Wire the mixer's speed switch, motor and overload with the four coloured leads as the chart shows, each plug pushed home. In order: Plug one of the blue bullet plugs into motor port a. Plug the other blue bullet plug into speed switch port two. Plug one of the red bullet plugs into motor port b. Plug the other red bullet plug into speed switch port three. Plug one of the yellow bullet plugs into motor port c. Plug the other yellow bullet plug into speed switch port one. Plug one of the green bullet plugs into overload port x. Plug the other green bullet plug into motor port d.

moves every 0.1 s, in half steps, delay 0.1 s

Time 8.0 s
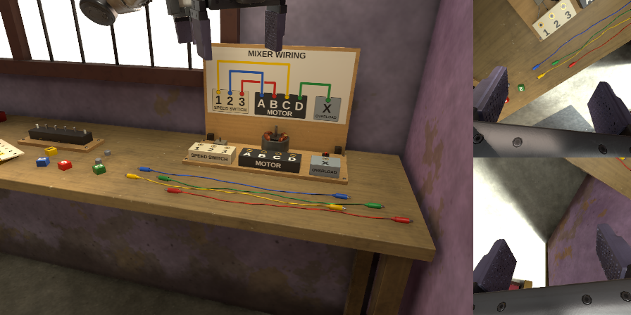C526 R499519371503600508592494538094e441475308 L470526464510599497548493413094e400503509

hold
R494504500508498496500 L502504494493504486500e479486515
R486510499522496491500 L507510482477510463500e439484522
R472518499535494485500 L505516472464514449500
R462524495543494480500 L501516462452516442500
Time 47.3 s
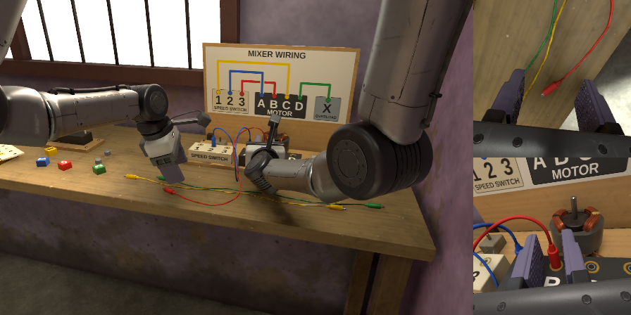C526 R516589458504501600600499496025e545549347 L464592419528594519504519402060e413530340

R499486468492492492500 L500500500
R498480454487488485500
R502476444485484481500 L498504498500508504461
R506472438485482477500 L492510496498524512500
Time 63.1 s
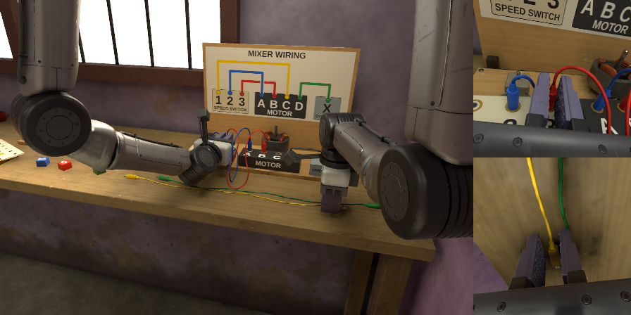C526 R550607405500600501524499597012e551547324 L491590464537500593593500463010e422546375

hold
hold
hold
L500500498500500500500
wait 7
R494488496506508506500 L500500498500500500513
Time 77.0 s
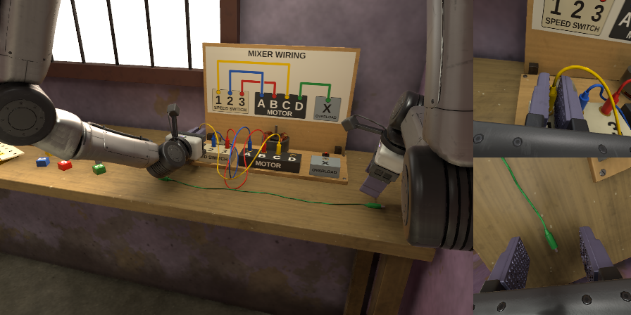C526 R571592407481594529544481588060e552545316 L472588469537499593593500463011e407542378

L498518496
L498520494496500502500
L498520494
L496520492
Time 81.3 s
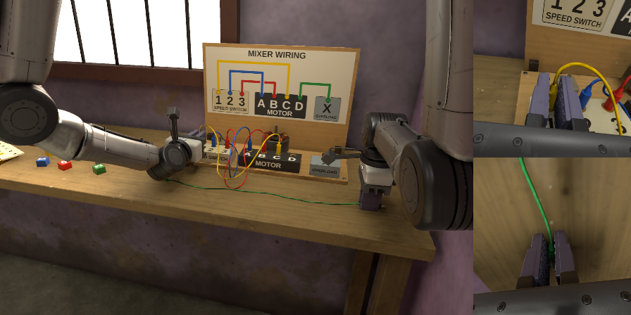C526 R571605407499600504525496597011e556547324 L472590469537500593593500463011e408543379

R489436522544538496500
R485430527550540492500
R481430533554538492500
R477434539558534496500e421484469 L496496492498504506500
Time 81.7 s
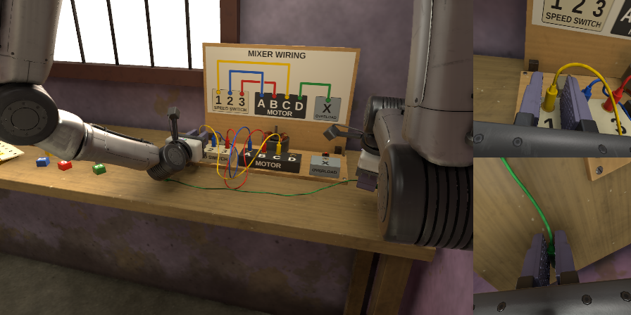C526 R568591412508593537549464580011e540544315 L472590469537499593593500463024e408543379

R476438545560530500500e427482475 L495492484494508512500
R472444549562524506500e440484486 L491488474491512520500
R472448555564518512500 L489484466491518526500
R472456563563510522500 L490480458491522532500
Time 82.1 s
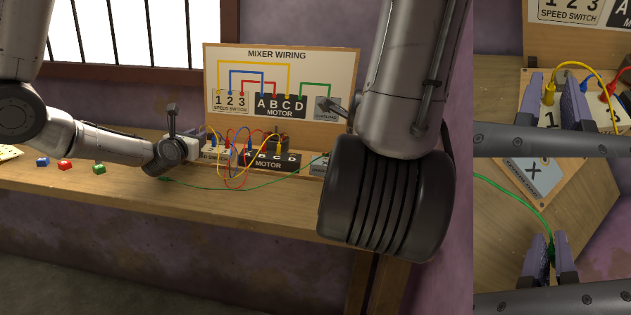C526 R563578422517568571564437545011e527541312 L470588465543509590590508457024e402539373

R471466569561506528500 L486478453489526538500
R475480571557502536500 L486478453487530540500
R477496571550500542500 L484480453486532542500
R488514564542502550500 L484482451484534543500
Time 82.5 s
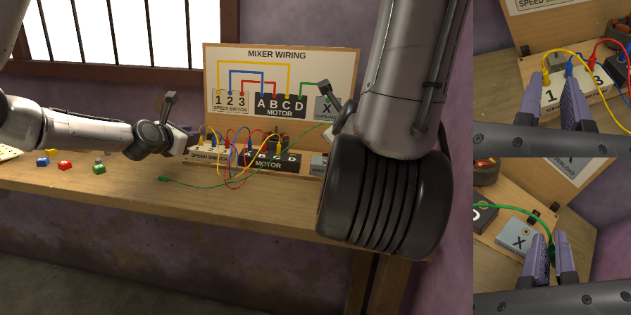C526 R557572437509534594580442514011e537544316 L467583455555530578573527438024e398533358

R494530550536506555500 L482486449482534543536e512478440
R499540534528512553500 L476494447478534543500
R501542522520516549500 L470502449476532545500
R502536512517514541500e527506531 L468516451476532545500
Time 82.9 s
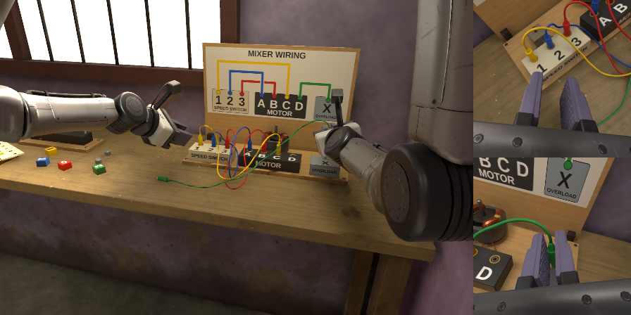C526 R556579447506512599597476497011e555547324 L462581444557559557544536418030e399528348

R504530504517512531500e517504527 L470530455474532545500
R502522500515508521500e521502523 L477540467474532545500
R502514500514504513500 L485542479478530543500
R502508500508502506500 L490538488481528537500
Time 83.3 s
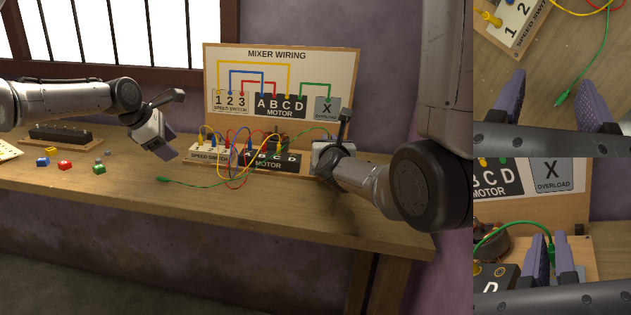C526 R556585447513502599599499487011e559547329 L456588435543585531510530405060e396530354

L492528492483524531500
L494514498489514520500
hold
hold
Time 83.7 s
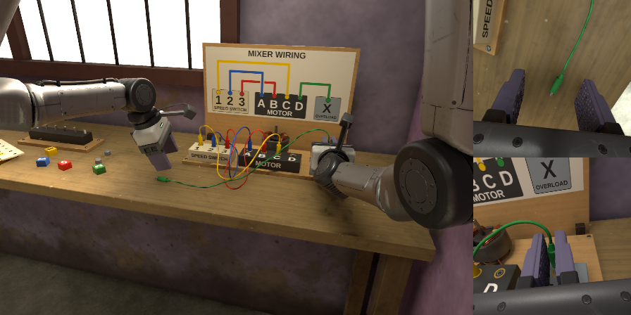C526 R556585447513500599599501487011e560547330 L455592434529594517492520402060e396532361

L500500498500500500500
hold
R500502500
R500506500
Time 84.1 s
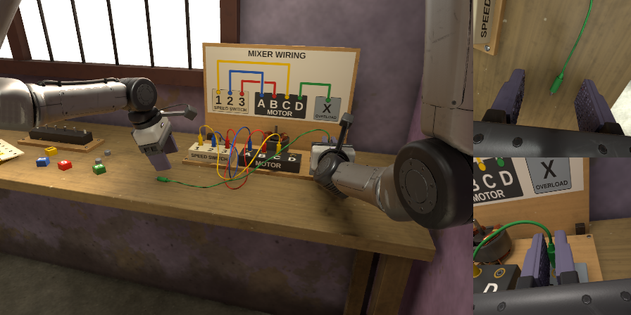C526 R556586447513500599599500487011e560547330 L455592434529594517492520402060e396532360

R500510502
R500510502
R500510500
R500510500
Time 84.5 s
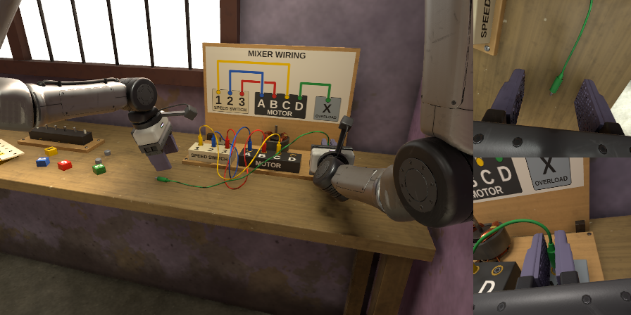C526 R556588448513500599599500487011e560547331 L455592434529594517492520402060e396532360

R500510500
hold
R500508498
hold
hold
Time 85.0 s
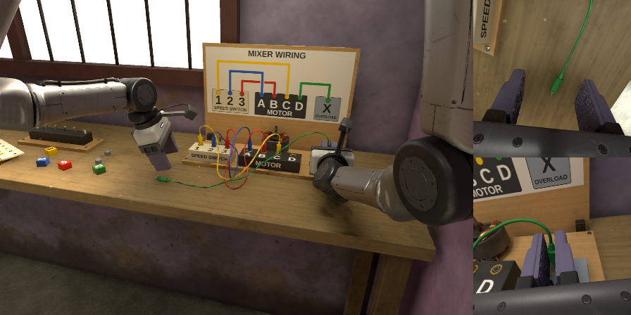C526 R556588448513499599599501487011e560547332 L455593434529594517492520402060e396532360

R500514496
R500518496 L500500500
R500522494496500500500
R500526492494500500500
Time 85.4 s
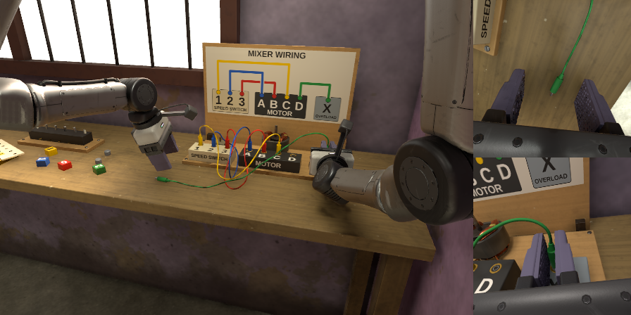C526 R556589448513499599599501487011e561547333 L455593434529594517492520402060e396532361

R500526492492500500500
R500522490
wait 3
R500514494494500500500
R500508496496500500500
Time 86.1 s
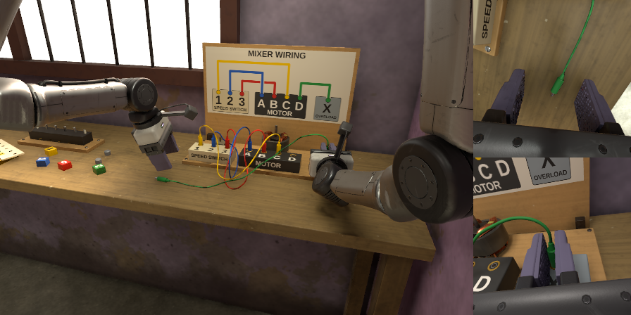C526 R556590448513499599599500487011e561547333 L455593434529594517492520402060e396532361

R502502498498500500500
R502498500
hold
hold
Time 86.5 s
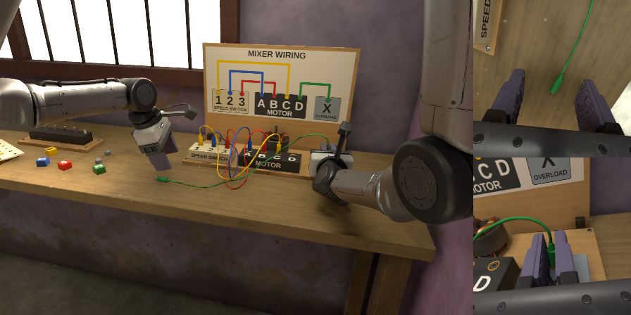C526 R556590448513500599599500487011e561547333 L455592434529594517492520402060e396532360

R502498500500500500514
hold
hold
hold
hold
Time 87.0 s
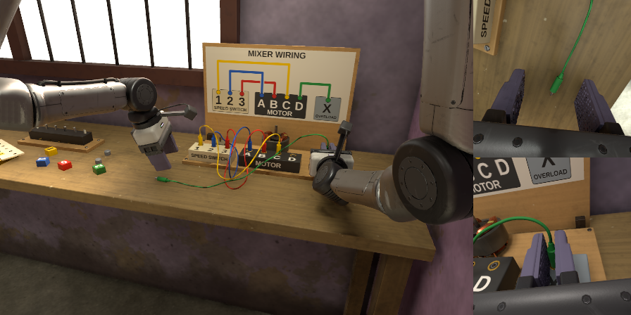C526 R556589448513500599599500487019e561547333 L455592434529594517492520402060e396532360

hold
R498500498
R498498492494502496500
R499496486486502491500
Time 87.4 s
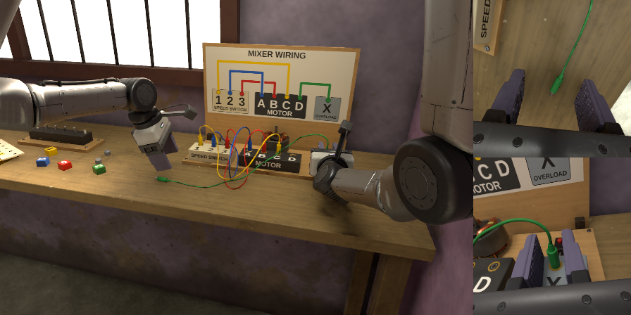C526 R556589447514501599599499486025e560547331 L455592434529594517492520402060e396532360

R493494478478500489500
R491488472475496483500 L500502498500502502461
R493484466471492479500 L498510498496508510500
R493482462469488475500 L498518496491514520500
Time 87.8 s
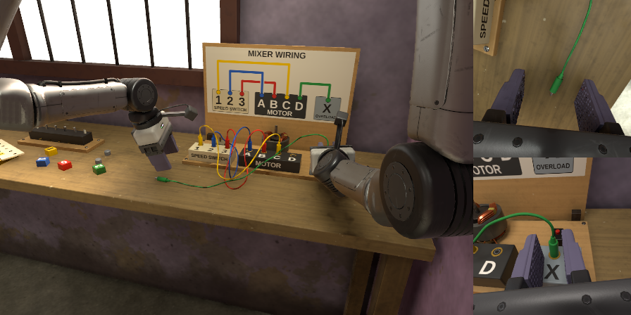C526 R555587441512518598598484491025e548546321 L455593433526595515489519402060e396533362

R491480462465484473500 L496522498491518524500
R491480462461478473500 L496526496489518524500e503514540
R491482462457472474500e437486484 L494526498489518524500
R493482464455468474536e472492491 L496526500489518524500
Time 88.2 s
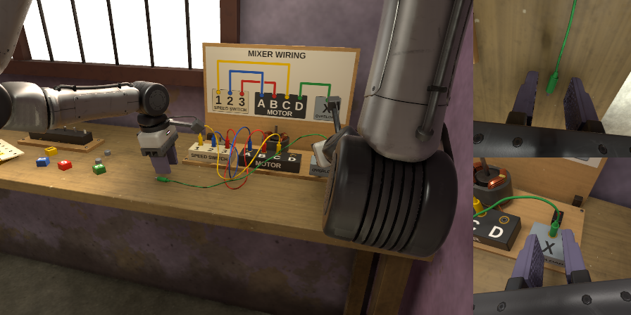C526 R553582433503544590593465514025e530543315 L454599433510599505473508404024e397536370

R495478462453464478500e504498494 L498526498491514518500
R493478462453460482500e532504497 L498526498496510512500
R491478460455458484500e558510502 L498524498498504508500
R491482464456456486500 L500520500
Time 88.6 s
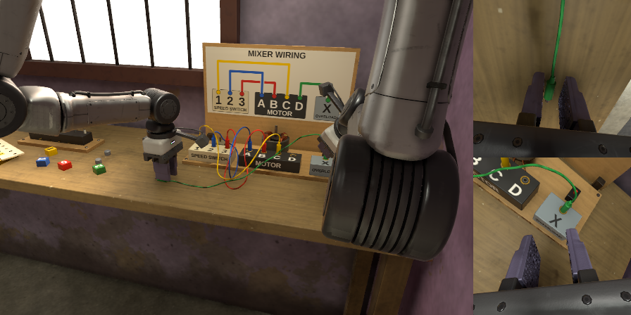C526 R552577424489573568577463552042e535543314 L453604432500600500465500406021e399538374

R493506472456456488500 L502516500
R495528484458460490500 L500514500
R496532492464466489500 L500510502
R500524494470472489500 L500506502500500500479
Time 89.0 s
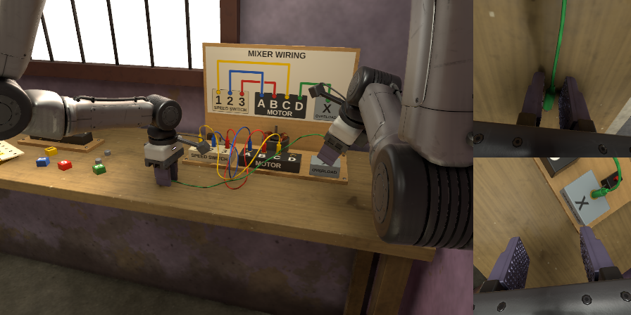C526 R551581419481590539554477581061e549546321 L453607433500600500465500406021e400539375

R500514496482484493500 L500504500
R502504500494494498500
L500504500500500500500
L500504500
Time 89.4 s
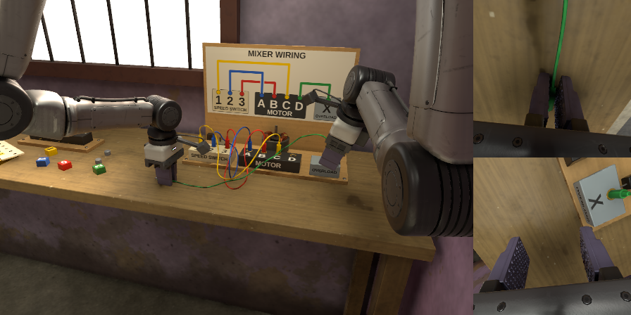C526 R551583419481594530547482586061e552547324 L453607433500600500465500406010e400539375

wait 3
L504486500502496492500
R500500500 L514464501505490486500
L530444501507486478500
L550434504509484472500
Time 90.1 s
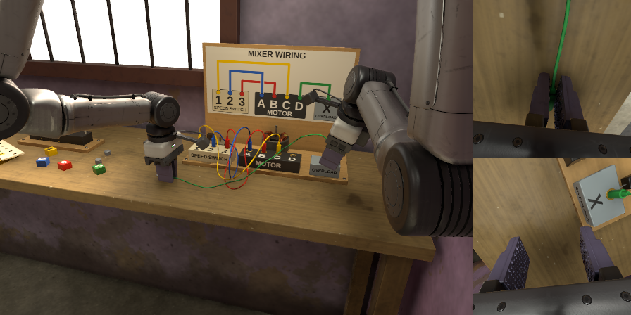C526 R551583419481594530547482586061e552547324 L456602433507600503470505405010e400538371

R500500500 L566436504509480466500e517500471
L576442505507478460500
L582446507508478456500
L584450509510480454500
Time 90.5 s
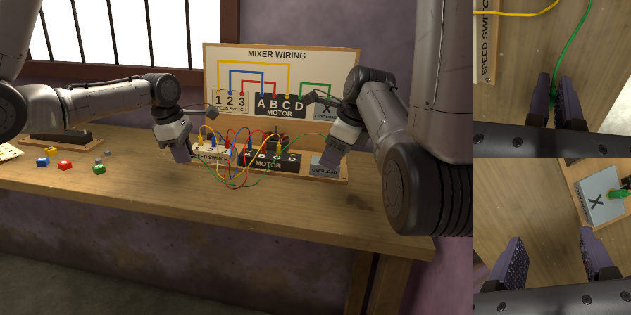C526 R551583419481594530547482586061e552547324 L470589434532594512488516402010e405538364

L588456511510480452500
L588460511510480450500
L590464511510478450500e543504474
L590466513510478450500e545504478
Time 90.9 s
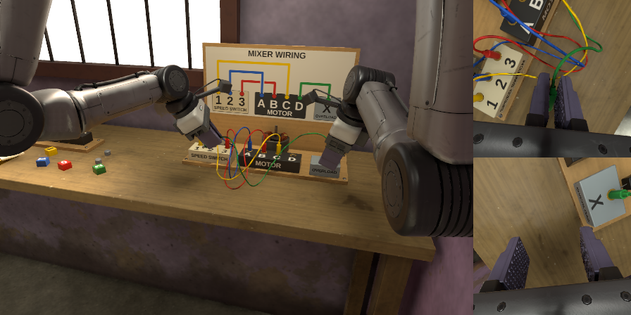C526 R551583419481594530547482586061e552547324 L489579436561575525511524404010e416540357

L589468517512478450500e551504482
L589474519514476452500e553504486
L589478521514474456500
L587484523514472458500
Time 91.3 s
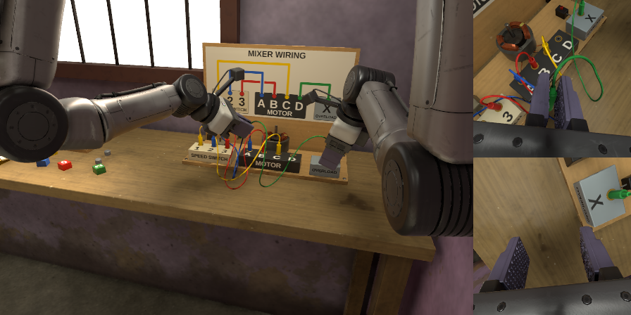C526 R551583419481594530547482586061e552547324 L509572440577547544537524410010e428541354

L585492527513470462500
L583500529511468464500
L575514531507468470500
L561526530505468474500
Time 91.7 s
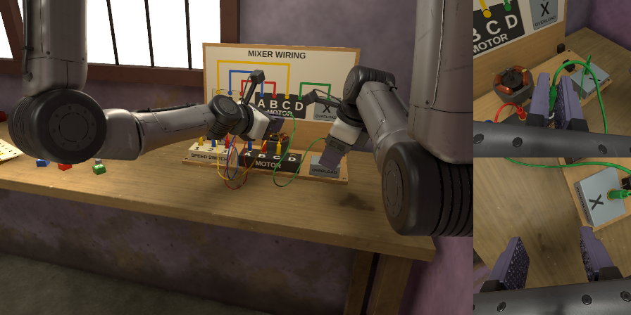C526 R551583419481594530547482586061e552547324 L528571447574520565562517424010e440544361

L543536528503470478500
L525544521503470482500
L511544514503474482500
L504536508503480484500
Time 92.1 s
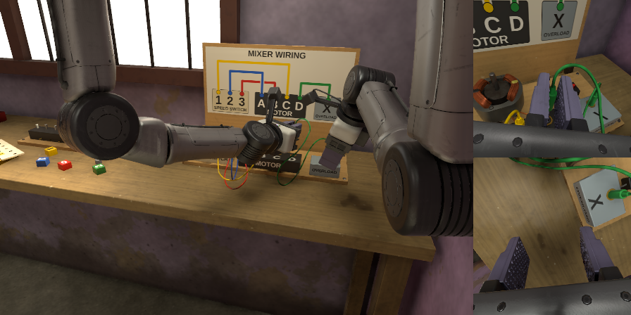C526 R551583419481594530547482586061e552547324 L536580452559508580580507440010e446547373

L498528504503484486500
L498520500502490488500
L500510500502496494500
L500504500502498498500
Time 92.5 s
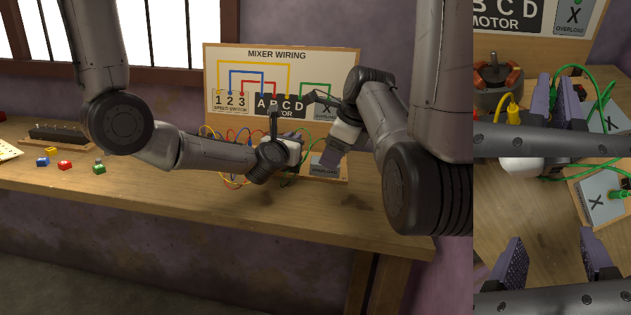C526 R551583419481594530547482586061e552547324 L536585452551500586586500449010e449548378

L500500500
hold
hold
L498504500
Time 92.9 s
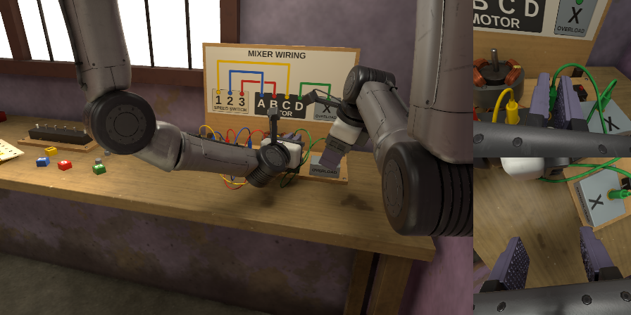C526 R551583419481594530547482586061e552547324 L536585453551500586586500449010e449548378

L498508500
L500510500
L500512500
L500512500
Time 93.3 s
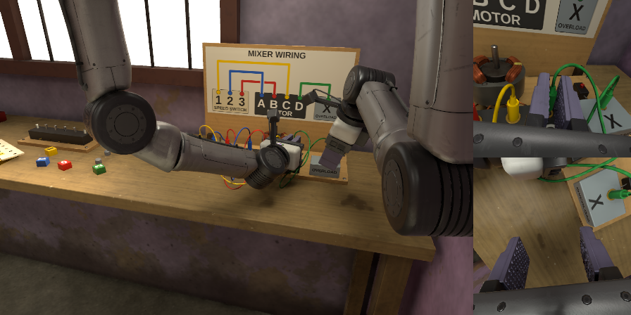C526 R551583419481594530547482586061e552547324 L536587453551500586586500449010e449548380

L500510498
L498508498
hold
hold
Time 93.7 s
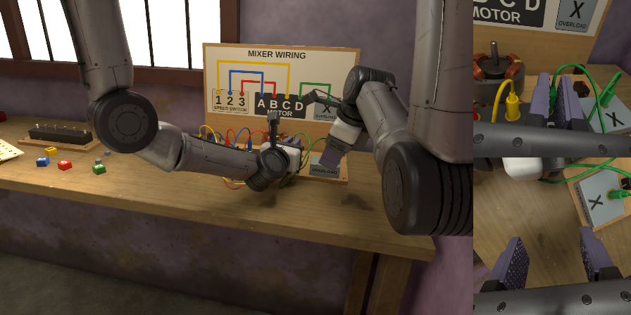C526 R551583419481594530547482586061e552547324 L536588453551499586586500449010e449548380

L498512498496500502500
L498518496
L496522494
L496526494496502504500
L496526494494502504500
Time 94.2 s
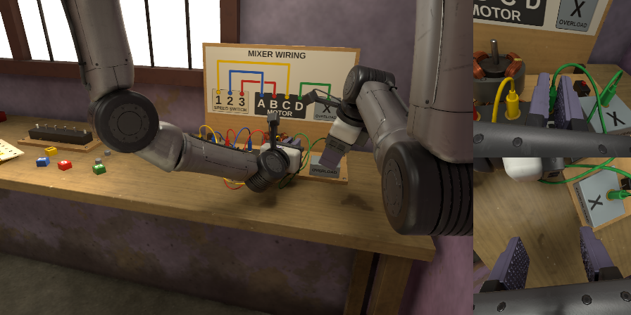C526 R551583419481594530547482586061e552547324 L536589453551499586586500449010e450548381

L494524492
hold
hold
hold
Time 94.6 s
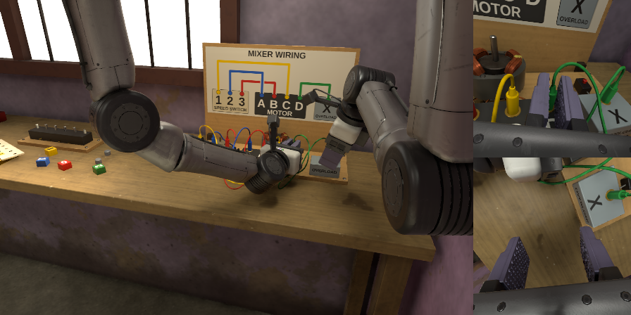C526 R551583419481594530547482586061e552547324 L536590453550499586586500450010e450548381

L496514494
L498508496496502502500
L500502498500500500500
L500498500
hold
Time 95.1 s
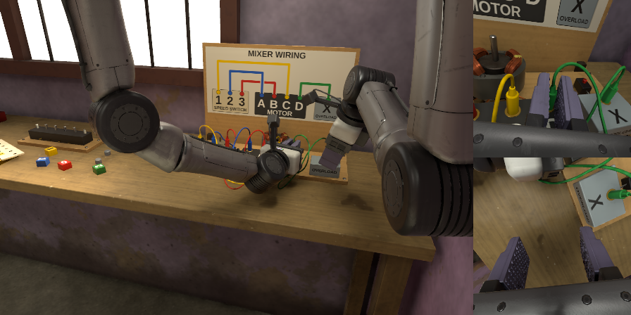C526 R551583419481594530547482586061e552547324 L536590453550499586586500450010e450548381

hold
L500498500500502500514
hold
hold
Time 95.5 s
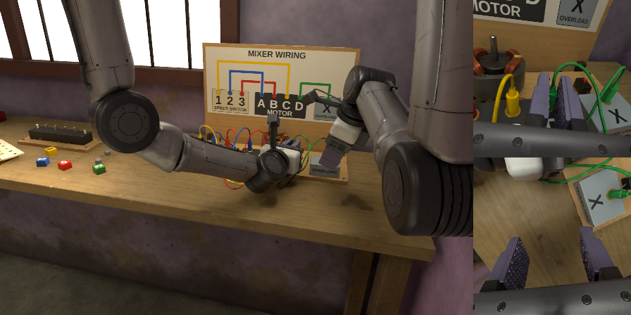C526 R551582419481594530547482586061e552547324 L536589453551500586586500449016e450548381

hold
L500500500
L492496490
L485490475
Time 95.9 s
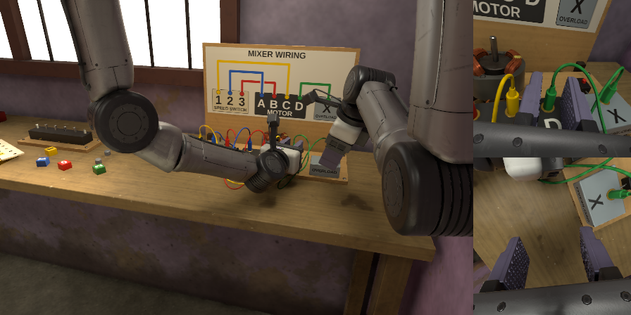C526 R551582419481594530547482586061e552547324 L536589452551500586586500449024e449548380

L476482457
L470474447500500500521
L468468445e462488435
L468462449
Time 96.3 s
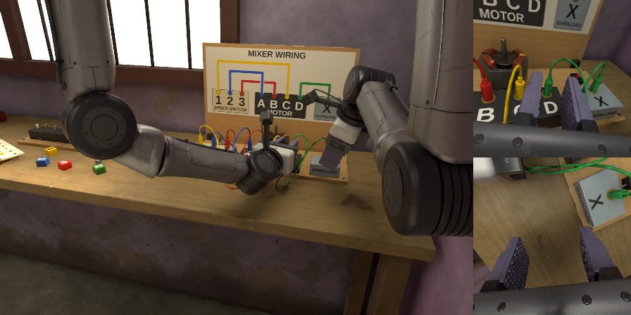C526 R551583419481594530547482586061e552547324 L529583441551500586586500449024e441546368

L474454455
L477448463
L485454473
L491464486
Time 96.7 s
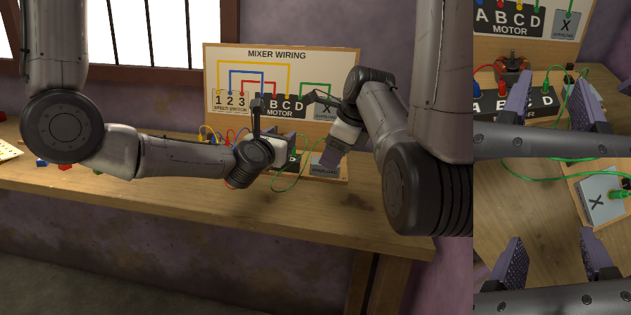C526 R551583419481594530547482586061e552547324 L524573433551500586586500449045e435542356

L496480494
hold
hold
hold
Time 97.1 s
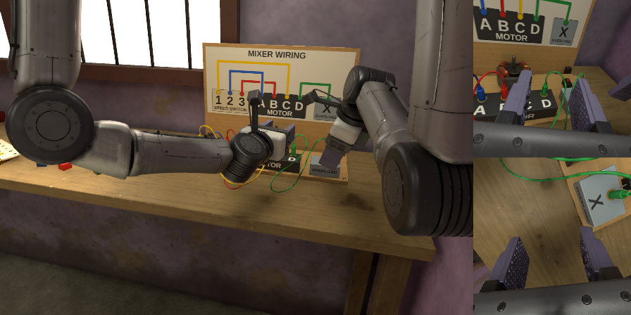C526 R551583419481594530547482586061e552547324 L524571432551500586586500449045e434541354

hold
hold
hold
hold
